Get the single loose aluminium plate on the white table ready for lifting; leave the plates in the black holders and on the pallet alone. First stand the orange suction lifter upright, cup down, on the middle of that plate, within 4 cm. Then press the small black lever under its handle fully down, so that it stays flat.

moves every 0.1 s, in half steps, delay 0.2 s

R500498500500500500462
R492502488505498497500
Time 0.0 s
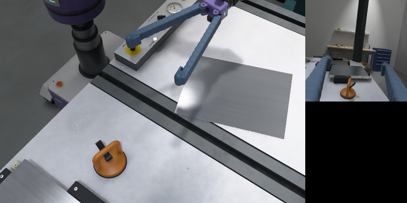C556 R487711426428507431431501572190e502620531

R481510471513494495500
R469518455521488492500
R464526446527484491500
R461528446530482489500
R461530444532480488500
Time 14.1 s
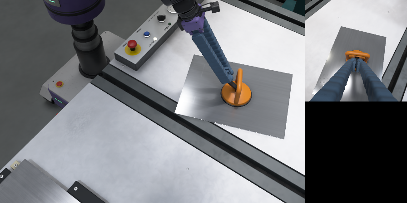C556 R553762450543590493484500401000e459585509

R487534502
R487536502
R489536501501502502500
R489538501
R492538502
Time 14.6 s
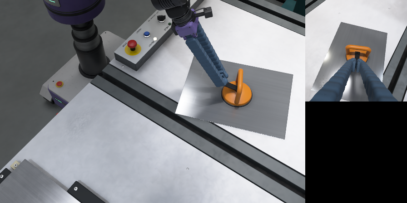C556 R549767450544589493484500401000e459587507

R496530500
R497518499
hold
R498512501
hold
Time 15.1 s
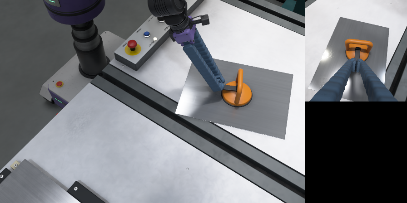C556 R547774451544590492483500401000e460591504

hold
R490486503501500502540
R482458505500500500540
R476424505500500500540
R470410506500500500540
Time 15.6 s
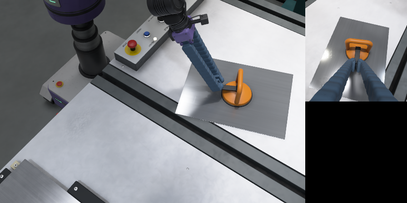C556 R545773451544590493483500401013e460590505

R471414505500500500540
R474422506500500500540
R480436505503500501540
R487452505503498501540
R492474502501498502540
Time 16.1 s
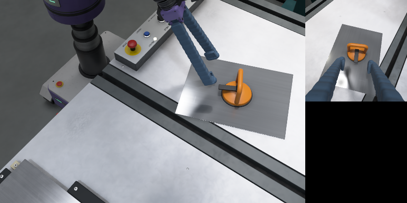C556 R538751452545589491483499402094e449574513

R496492502501500502540
R501498502501500502540
R500498500500500500527
hold
hold
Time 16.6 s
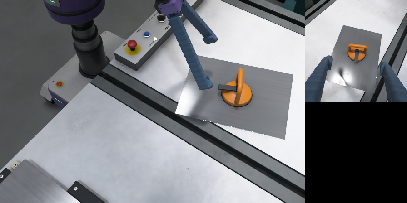C556 R537746452544589492483500401188e446570516

hold
hold
hold
hold
hold
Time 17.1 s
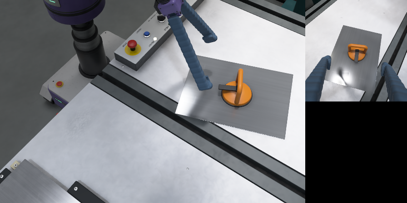C556 R537746452544589492483500401190e446570516

hold
hold
hold
hold
hold
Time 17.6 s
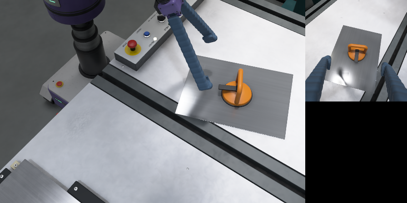C556 R537746452544589492483500401190e446570516

done
